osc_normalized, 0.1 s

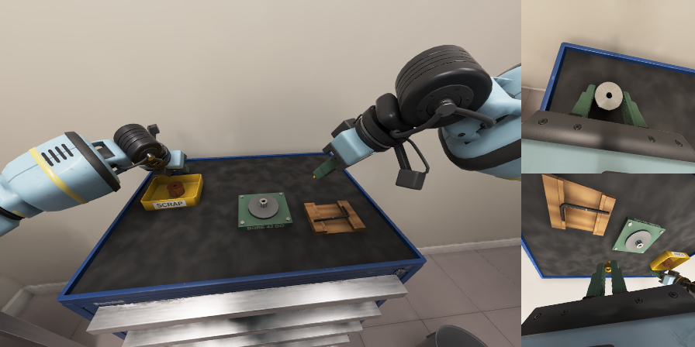R 499 -176 137, 44 29 -85, -50 87 4, 12. L 725 219 17, 64 -3 -77, -5 -100 0, 46. Base. Head -6 35. Camera 207 -9 351, 81 -9 -58, -11 -99 0

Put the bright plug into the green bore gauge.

[0.000, 0.000, 0.000, 0.000, 0.000, 0.000, 1.00, 0.000, 0.000, 0.000, 0.000, 0.000, 0.000, 0.41, 0.000, 0.000, 0.000, 0.000, 0.000]
